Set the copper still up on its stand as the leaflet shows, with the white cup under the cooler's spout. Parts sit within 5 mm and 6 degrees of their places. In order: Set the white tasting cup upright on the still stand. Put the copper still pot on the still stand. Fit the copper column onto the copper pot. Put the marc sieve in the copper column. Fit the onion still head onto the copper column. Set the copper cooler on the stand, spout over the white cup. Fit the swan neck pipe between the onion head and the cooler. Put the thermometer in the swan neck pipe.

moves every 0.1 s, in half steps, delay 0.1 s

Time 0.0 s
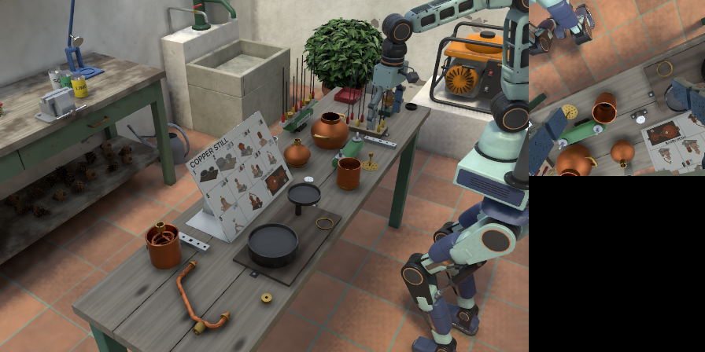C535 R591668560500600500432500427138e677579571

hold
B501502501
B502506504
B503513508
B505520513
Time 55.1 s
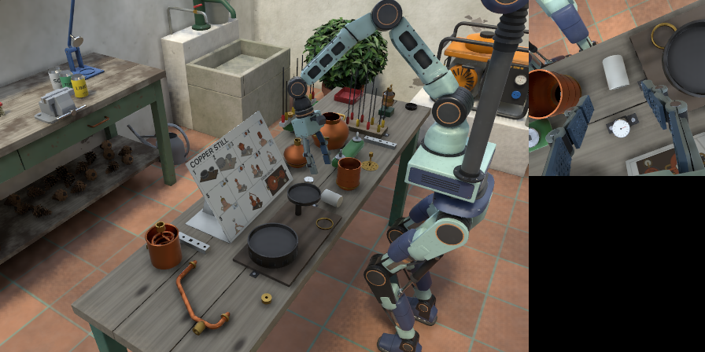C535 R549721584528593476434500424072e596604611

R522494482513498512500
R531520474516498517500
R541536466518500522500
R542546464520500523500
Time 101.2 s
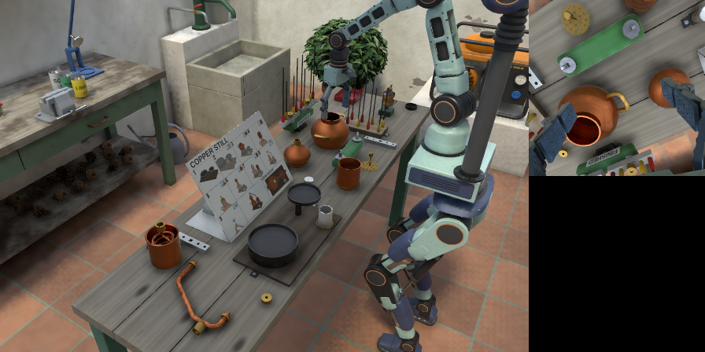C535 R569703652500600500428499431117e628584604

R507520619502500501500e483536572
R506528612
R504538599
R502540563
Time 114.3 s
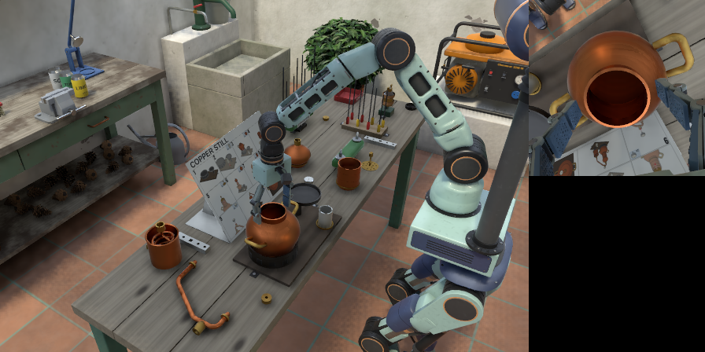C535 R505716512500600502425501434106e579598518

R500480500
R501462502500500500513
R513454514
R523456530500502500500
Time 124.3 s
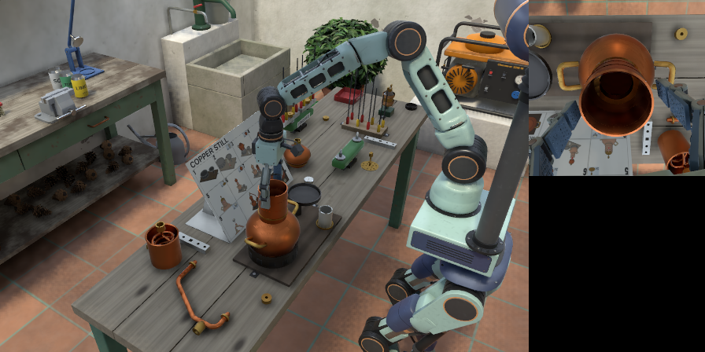C535 R505699512500600500468500405107e585594521

R502458501
R503446503
R507448511500502500460
R523454530500504500460
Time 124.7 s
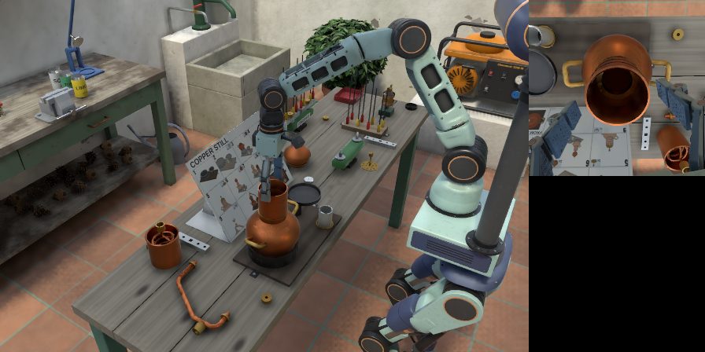C535 R505691512500600500468500405107e588592520

R543460552500504500460
R561472574501506498460
R573482592501508498460
R581492601501510498473
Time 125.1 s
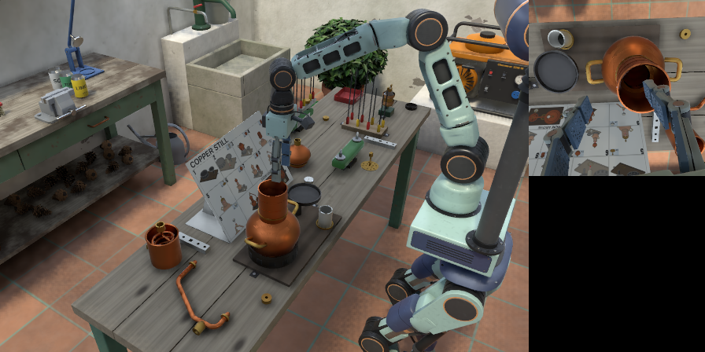C535 R514682523500600500465500406069e598586520

R584498604501512498500
R583502602502512499500
R581506601502512499500
R581510599501512498500
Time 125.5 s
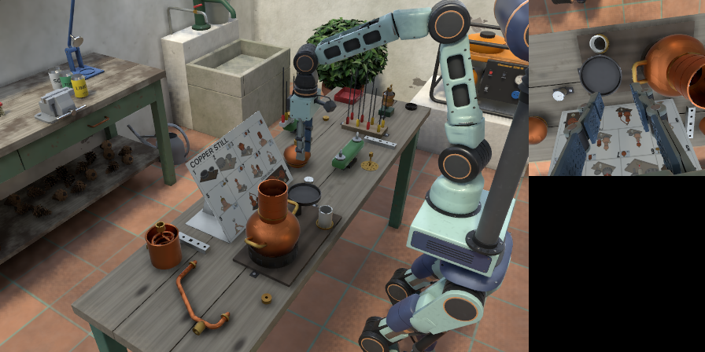C535 R532682545500600500457500410042e611582519

R581516601501512498500
R583520602501514498500
R579522599501514498500
R577528598502514501500
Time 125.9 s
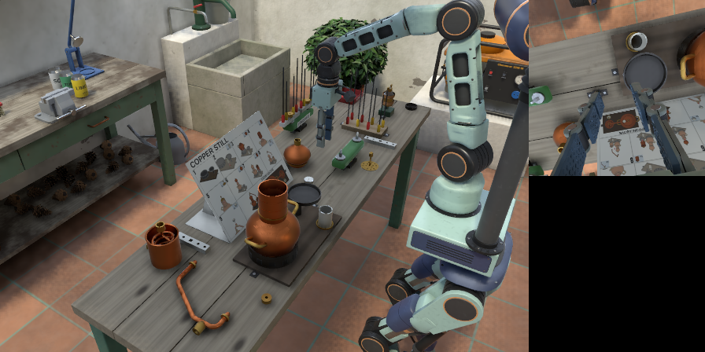C535 R551685567500600500449500414042e617581521

R578532596502512501500
R579536599502512499500
R577538598502514499500e506514552
R576542596501514498500
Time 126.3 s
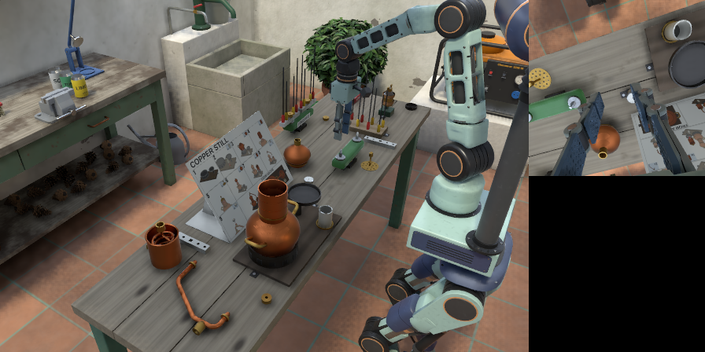C535 R568691588500600500441500420042e619582527

R577544594502512501500
R573548592502512501500
R575552593502512499500
R573556592502510499500
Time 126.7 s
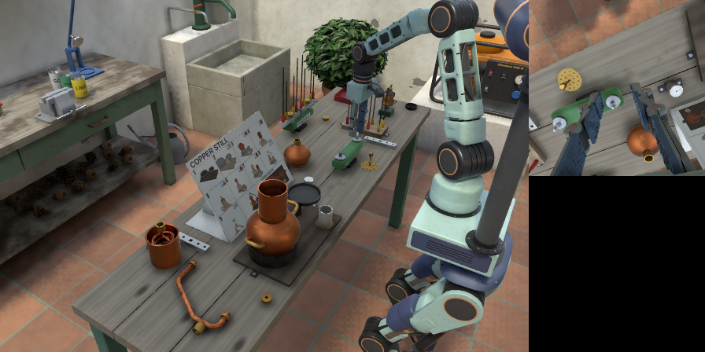C535 R585701609500600500433500426042e620587541

R568560587502510501500
R562564579502510501500
R553566568502508501500
R534558546
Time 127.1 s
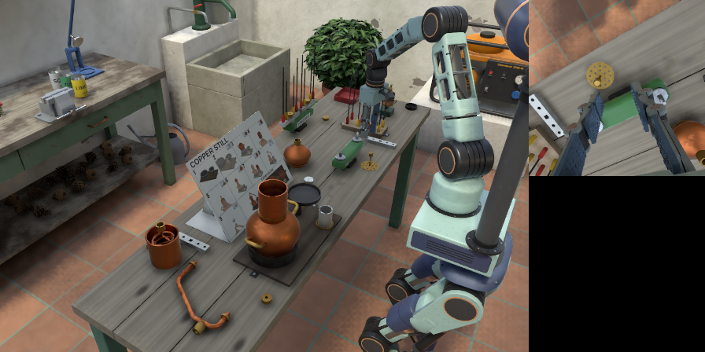C535 R601715627500600500427500431042e622596557

R518546524502502501500
R503524509502502499500
hold
hold
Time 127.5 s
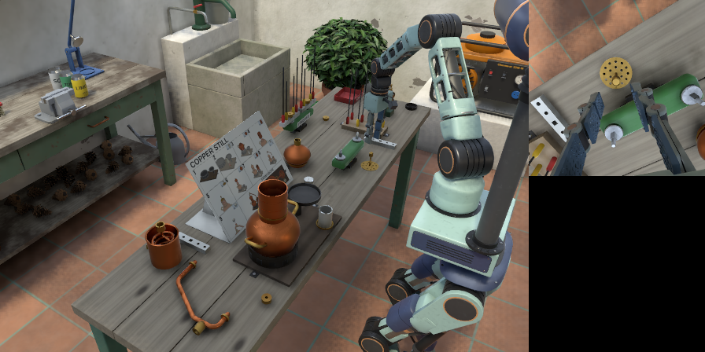C535 R607725634500600500426500433042e623602565

hold
hold
hold
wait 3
R500516500
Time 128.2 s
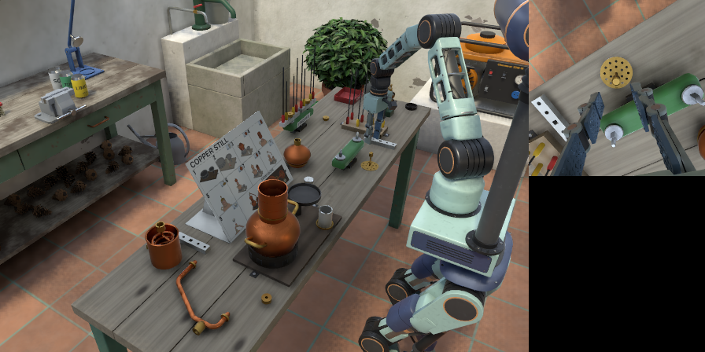C535 R606725634501600501426501433042e622602565

R500532500
R500546500498500501500
R500550500
R500550500
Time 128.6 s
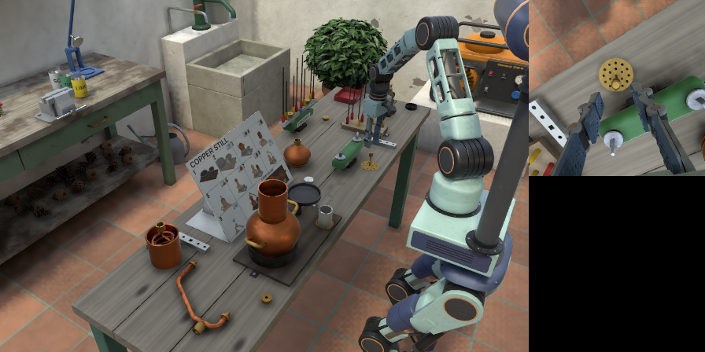C535 R606731634500600500426500433042e622605567

R500546500
R500536500
R500526500500502500465
R500514500
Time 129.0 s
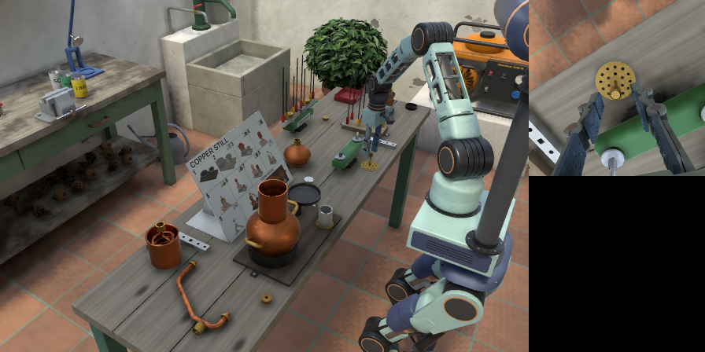C535 R606741634500600500426500433042e621610572

R500506500
hold
hold
hold
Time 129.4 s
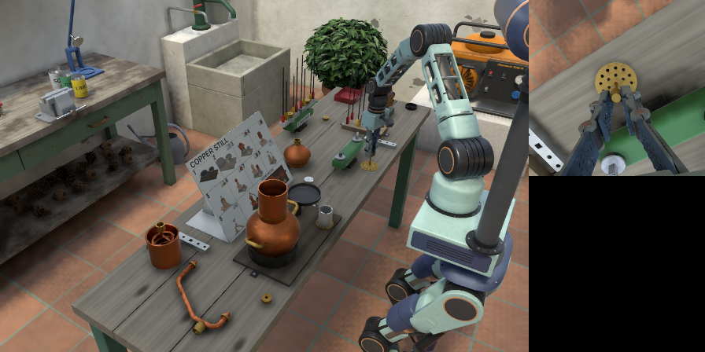C535 R606743634500600500425500434015e621611573

hold
hold
R501484498
R502466494500498500500
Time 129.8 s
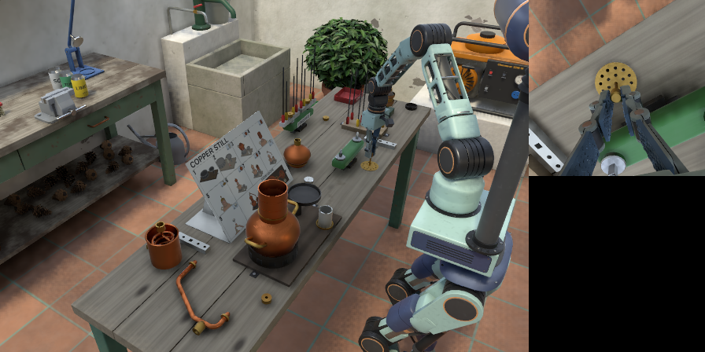C535 R606743634500600500425500434014e621611573

R501452482
R498442466500496500500
R484428443500494500500
R468420424500492500500
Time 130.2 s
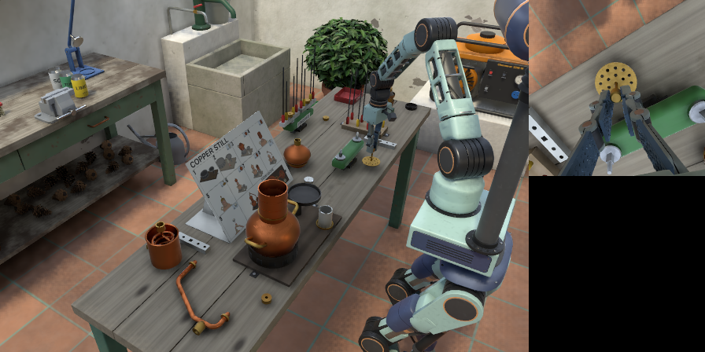C535 R606733630500600500426500433014e622604567

R457420412499490498500
R455424412497490497500
R450426408496490499500
R447428405498490499500
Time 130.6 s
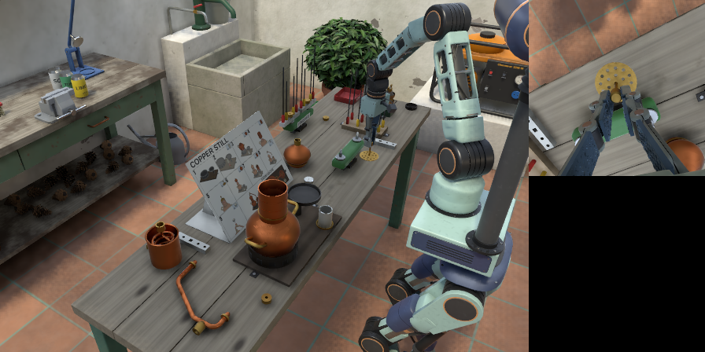C535 R598716613501600501431501428014e621590548

R446434409498490499500
R442434408498488499500
R440438407496488499500
R436438406496488499500
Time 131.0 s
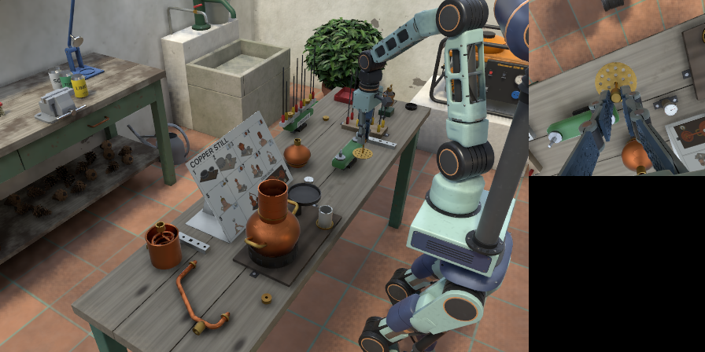C535 R586701592501600501437501423014e622582529

R433440409498488499500
R429442408498486499500
R427446409498486499500
R422450412498488501500
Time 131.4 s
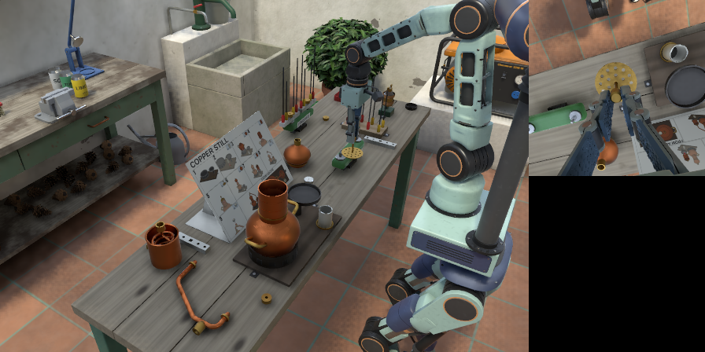C535 R571688572502600500444501417014e625579515

R419454414498488501500
R415456412498488501500
R411458413498488499500
R410464415498488499500
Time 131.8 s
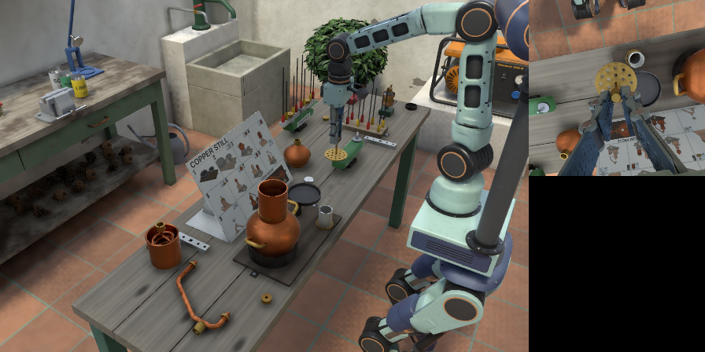C535 R553677553502600499453500412014e624578511

R407468418498488501500
R407470418498488501500
R404472417499490502500e443516531
R405478420499492502500
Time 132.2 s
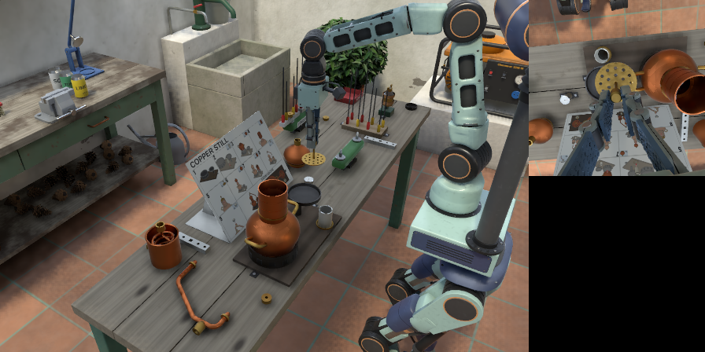C535 R533670535503600499461500408014e615580515

R407484420497492503500
R409494421497492503500
R427510437499494502500
R450526458499494502500
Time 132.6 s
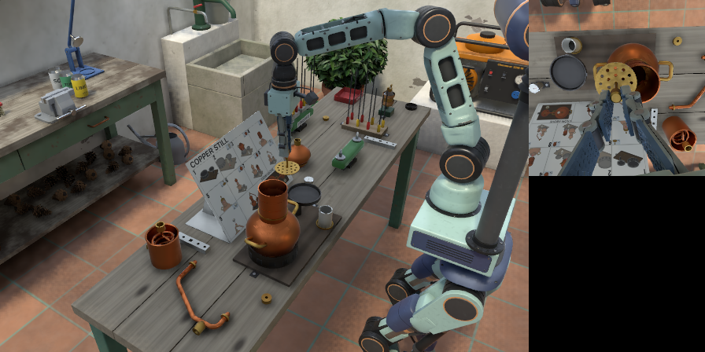C535 R512666517503600499467500406014e598586520

R473534479
R490536493
R501522498
R502506501
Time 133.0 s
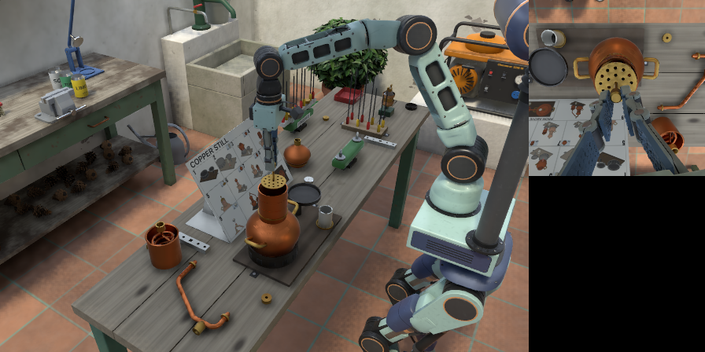C535 R505673511502600499469499405014e590590521

hold
hold
R499510502
R497522503
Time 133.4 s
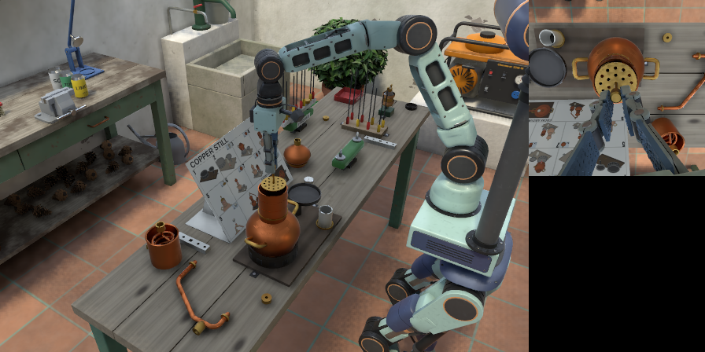C535 R505674511502600499469499405014e591590521

R497534503
R499542502
R500546500
R501548498
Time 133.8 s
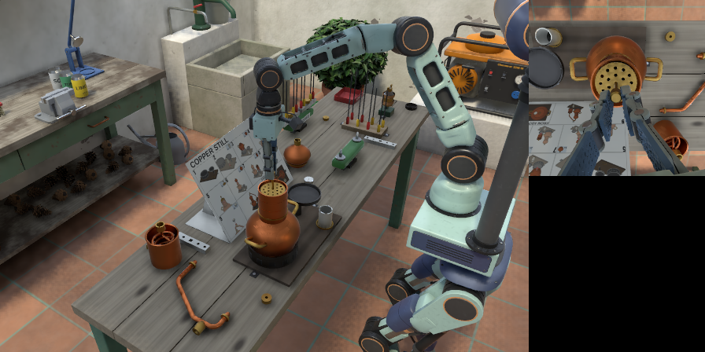C535 R505681512502600499469499405014e589591522

R501548498
R500546500
R502536501
R500528500
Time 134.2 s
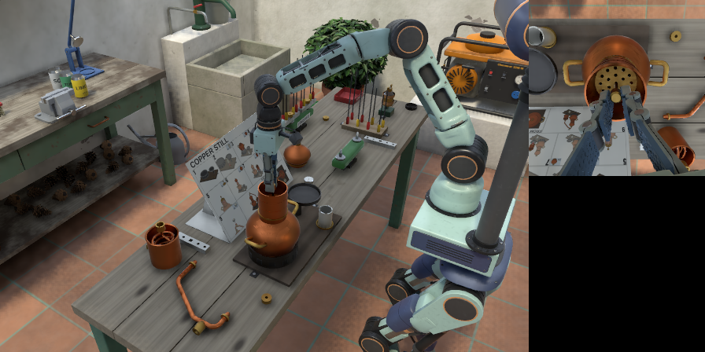C535 R505692512502600499469500405014e586593522

R500518500
R500512500
R500510500
R500510500499500502510
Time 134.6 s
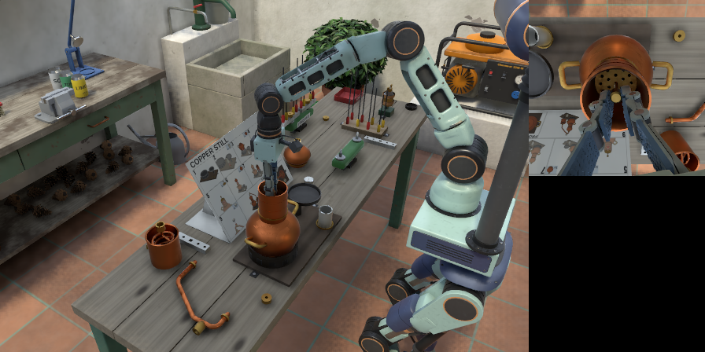C535 R505697512502600499469499405014e585594523

R500506500
hold
hold
hold
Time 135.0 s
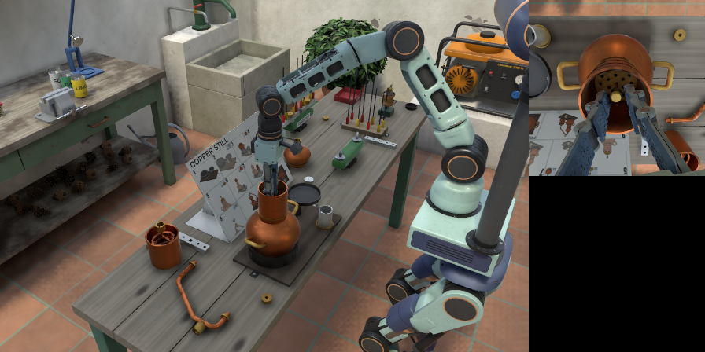C535 R505698512501600499469499405025e585594523

hold
R500480500
R499460502
R499446502
R501446504501500498534
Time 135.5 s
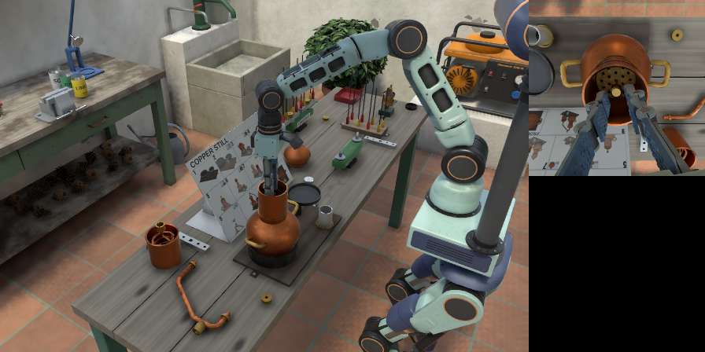C535 R505692512501600499469499405025e586593522

R504454520502500501500
R509462540502502501500e524490511
R517476570502504501500
R521494590501504502500
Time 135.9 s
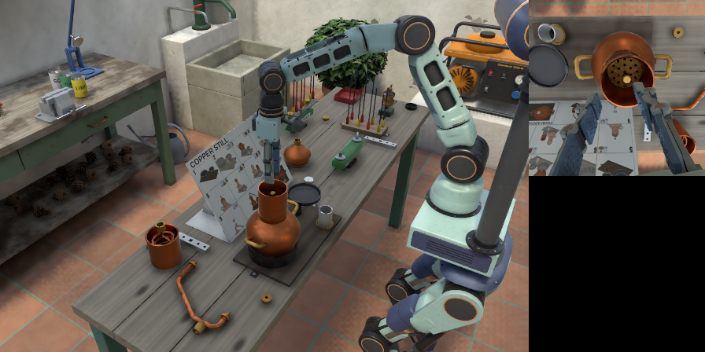C535 R506683518501600500468500405056e590591523

R525506599503504503500
R526514604503506503500
R523518605503506503500
R525522605503506503500
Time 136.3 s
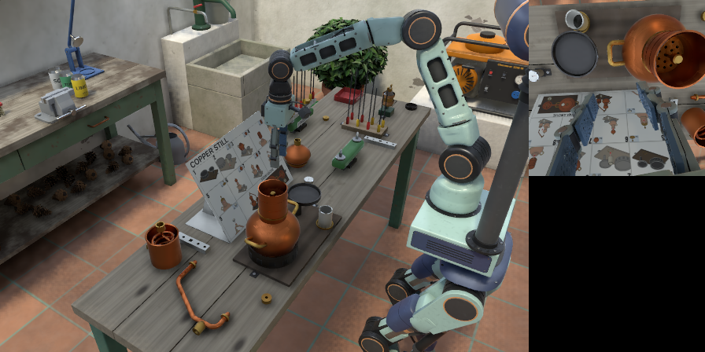C535 R512684540498600501464501407059e596589527

R526524604503506505500
R526524604503506505500
R524524601505506506500
R522522600505508506500
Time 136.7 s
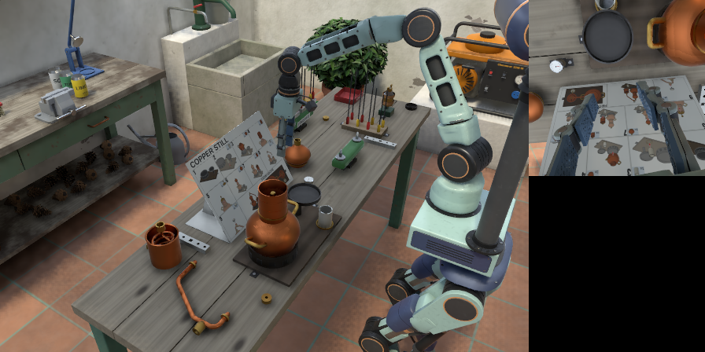C535 R518689563495600503460501408059e600590534

R526522602505508506500e511512539
R526522604503508505500
R526522604503506505500
R524524601505506506500
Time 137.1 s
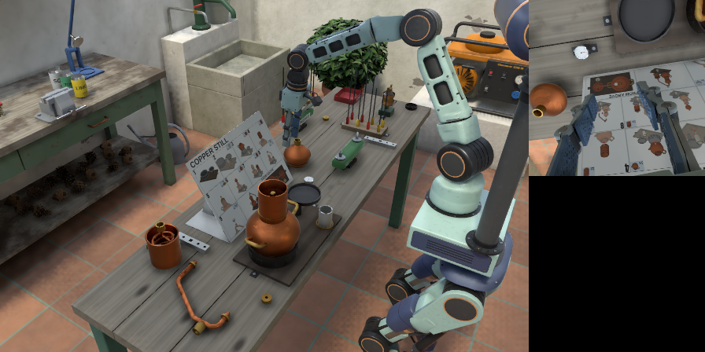C535 R524694585491599505455501411059e602592542

R524524603505508506500
R524522601503506505500
R524524601503506505500
R522526600503506505500
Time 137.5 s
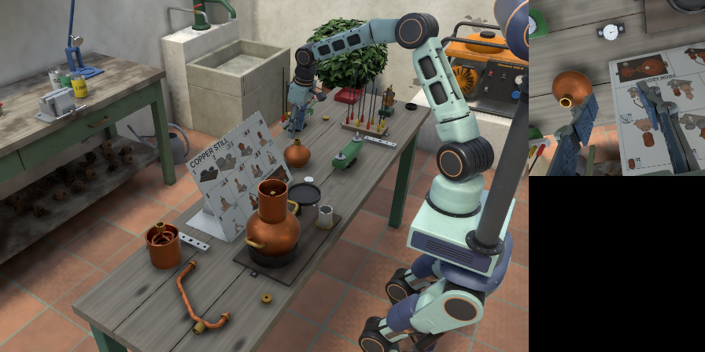C535 R529700608488599508451501413059e603598551

R522528600503506505500
R522534600505506504500
R520542596505506504500
R515550584503504505500
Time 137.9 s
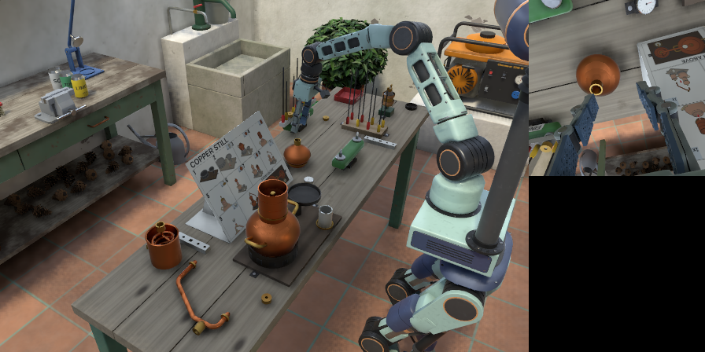C535 R535707630486598510447501415059e603606562

R506548556
R501540532501502502500
R497522512
hold
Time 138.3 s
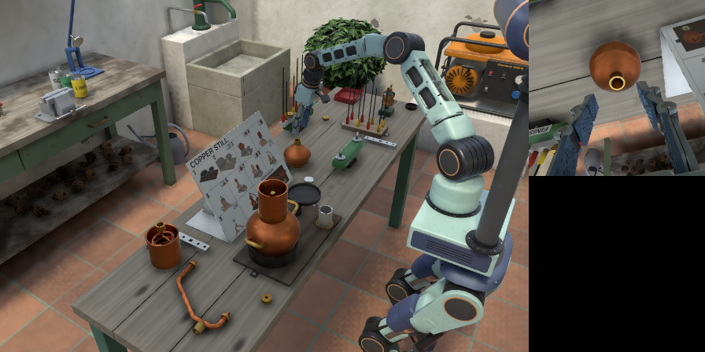C535 R536716641484598511446500416059e602616571

hold
hold
R496518501
R494538500
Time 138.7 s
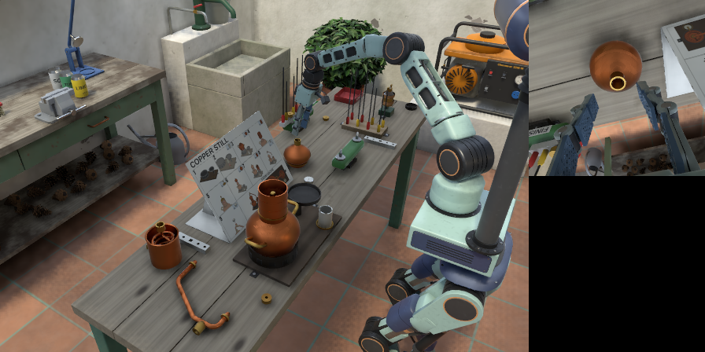C535 R536717641484598511446501416059e602617571

R492550500500502500500e492524512
R491550502e492526514
R493542502e492522512
R495530503500500500460e494516507
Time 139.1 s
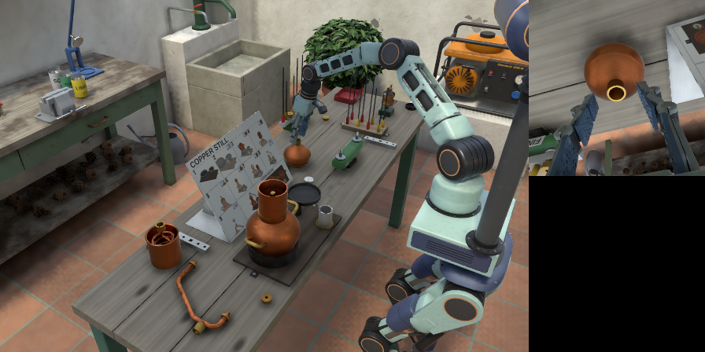C535 R534727641484598511445501416059e600622574

R498516501500500500460e495510503
R499506502502500501460e497504503
R500502500502500501467
hold
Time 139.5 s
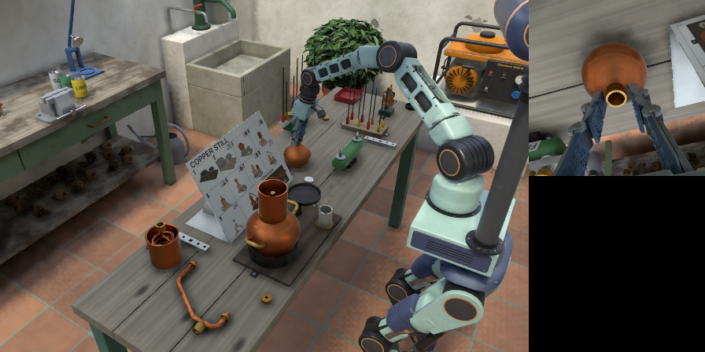C535 R534731641484598512445501416028e599624575

hold
hold
hold
R501478498
